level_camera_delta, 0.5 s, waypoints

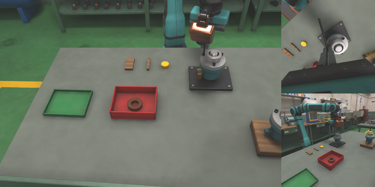R 182 517 702, 0 100 -1, 91 0 -42, 4. Camera 662, -5 73 68, 100 7 0

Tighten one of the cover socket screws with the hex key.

R496500500500363499496
